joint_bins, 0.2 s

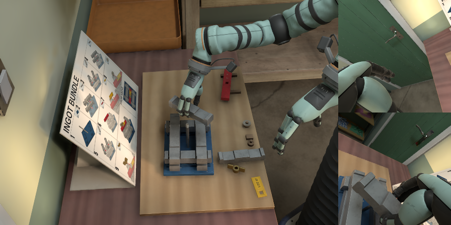R joints 12 40 7 101 76 -88 12, 470 -385 163, 3 1 -100, 94 33 3, 25, tips 12 20 104, 17 58 105, 3 58 105. L joints 120 35 -94 99 105 -85 118, 469 -36 403, 0 0 -100, -100 0 0, 81, tips 13 10 103, 18 -89 104, 3 -90 105. Torso joints 351. Base. Camera 885 228 962, -33 -59 -74, -84 54 -5

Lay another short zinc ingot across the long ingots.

143 128 123 114 147 120 104 30 128 128 128 128 128 128 128 128 128 128 128 128 128 128 128 128 255 128 128 128 128 128 128 128 128 128 128 128 128 128
